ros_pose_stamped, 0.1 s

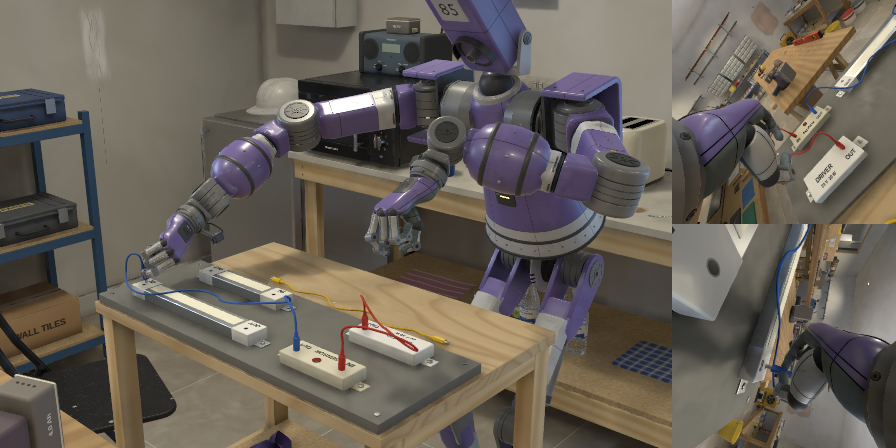R 768 -362 71, 75 -43 -50, 49 87 0, 1, tips 19 35 106, 19 56 109, 7 45 63, -10 43 56. L 582 166 187, 16 18 -97, -98 18 -13, 12, tips 18 -28 107, 17 -66 108, 6 -43 74, -10 -40 66. Base. Camera 1595 1092 689, -65 -69 -31, -72 69 -1
right_pose: {position: {x: 0.7683, y: -0.3619, z: 0.0712}, orientation: {x: 0.222, y: 0.837, z: -0.126, w: 0.484}}
right_gripper: {position: 0.0007}
right_thumb: {thumb_x: 0.0189, thumb_y: 0.0346, thumb_z: 0.1065}
right_index: {index_x: 0.0193, index_y: 0.0558, index_z: 0.1086}
right_middle: {middle_x: 0.0067, middle_y: 0.0447, middle_z: 0.0630}
right_ring: {ring_x: -0.0098, ring_y: 0.0426, ring_z: 0.0558}
left_pose: {position: {x: 0.5816, y: 0.1658, z: 0.1871}, orientation: {x: -0.640, y: 0.758, z: 0.018, w: 0.121}}
left_gripper: {position: 0.0120}
left_thumb: {thumb_x: 0.0176, thumb_y: -0.0279, thumb_z: 0.1065}
left_index: {index_x: 0.0173, index_y: -0.0664, index_z: 0.1079}
left_middle: {middle_x: 0.0060, middle_y: -0.0434, middle_z: 0.0736}
left_ring: {ring_x: -0.0103, ring_y: -0.0399, ring_z: 0.0655}
base: {forward: 0.0000, left: 0.0000, turn_left: 0.000}

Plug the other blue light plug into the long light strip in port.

right_pose: {position: {x: 0.7683, y: -0.3618, z: 0.0712}, orientation: {x: 0.222, y: 0.837, z: -0.126, w: 0.484}}
right_gripper: {position: 0.0005}
right_thumb: {thumb_x: 0.0196, thumb_y: 0.0399, thumb_z: 0.1041}
right_index: {index_x: 0.0201, index_y: 0.0505, index_z: 0.1060}
right_middle: {middle_x: 0.0067, middle_y: 0.0440, middle_z: 0.0636}
right_ring: {ring_x: -0.0098, ring_y: 0.0419, ring_z: 0.0563}
left_pose: {position: {x: 0.5816, y: 0.1655, z: 0.1870}, orientation: {x: -0.640, y: 0.758, z: 0.018, w: 0.121}}
left_gripper: {position: 0.0125}
left_thumb: {thumb_x: 0.0169, thumb_y: -0.0279, thumb_z: 0.1067}
left_index: {index_x: 0.0173, index_y: -0.0662, index_z: 0.1078}
left_middle: {middle_x: 0.0057, middle_y: -0.0437, middle_z: 0.0737}
left_ring: {ring_x: -0.0103, ring_y: -0.0399, ring_z: 0.0656}
